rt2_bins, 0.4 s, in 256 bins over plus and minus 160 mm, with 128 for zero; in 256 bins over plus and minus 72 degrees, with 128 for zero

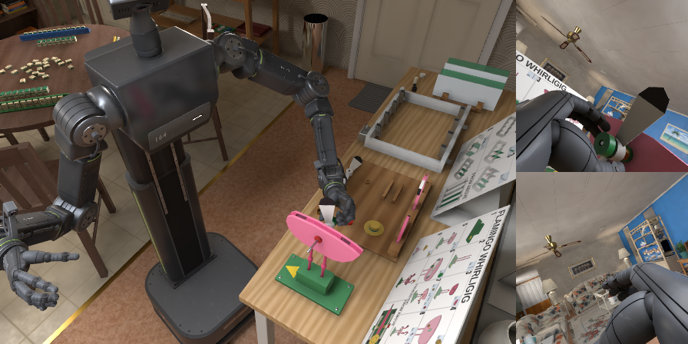R 345 -409 385, 67 70 -24, 73 -58 35, 81, tips 13 -10 103, 18 89 104, 3 90 105, -11 90 102, -24 88 86. L 532 138 218, 22 -97 0, -91 -21 -37, 35, tips 13 -15 105, 20 -63 105, 5 -63 105, -8 -34 55, -18 -33 49. Base. Camera 868 -386 981, -54 47 -70, 69 73 -4

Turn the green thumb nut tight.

0 128 128 128 128 128 128 0 128 128 128 128 128 128 128 128 128 128 128 128 128 128 128 132 130 128 128 128 128 168 128 125 128 128 132 128 128 133 128 128 128 128 128 128 128 128 128 128
